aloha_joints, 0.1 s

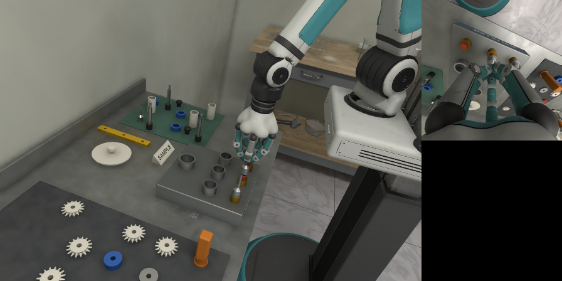R joints -36 14 137 -1 29 -18, 350 208 151, 1 0 -100, 58 81 0, 3, tips 0 -8 147, 8 -2 147, 5 8 147, -6 8 147, -9 -3 147. Torso joints 734. Base. Camera 329 923 638, 15 -82 -54, -95 -27 15
[-0.623, 0.242, 2.383, -0.011, 0.514, -0.316, 0.02, 0.000, -0.008, 0.147, 0.008, -0.002, 0.147, 0.005, 0.008, 0.147, -0.006, 0.008, 0.147, -0.009, -0.003, 0.147, 0.734, 0.000, 0.000, 0.000]

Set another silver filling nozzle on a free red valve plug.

[-0.625, 0.255, 2.385, 0.000, 0.499, -0.324, 0.00, -0.001, 0.000, 0.143, -0.001, 0.001, 0.142, -0.006, -0.003, 0.138, 0.002, -0.005, 0.139, 0.005, 0.004, 0.137, 0.734, 0.000, 0.000, 0.000]
